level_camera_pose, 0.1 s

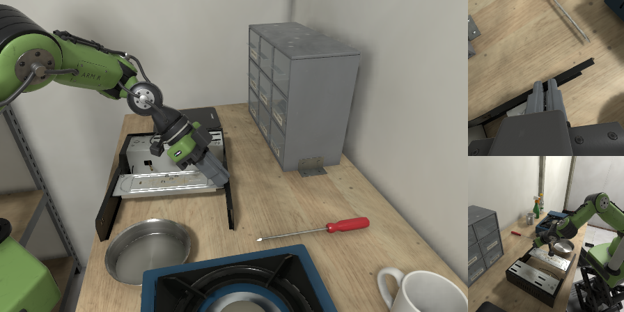R -37 395 538, 63 76 -15, -23 0 -97, 7. Camera 1335, -1 54 84, 100 2 0
R491599384563576485477500403007

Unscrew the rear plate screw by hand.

R491599384564576496494500400000
